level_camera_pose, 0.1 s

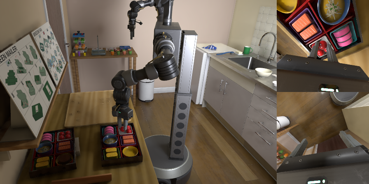R -51 405 2069, 0 100 0, -11 0 -99, 110. L -75 686 975, 0 100 0, -83 0 56, 28. Base. Camera 753, 1 43 90, 100 -2 0
R487601767500600500489500401110 L481672494500600500417500556028 B500500500

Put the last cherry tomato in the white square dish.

L481676494500600500417500556026
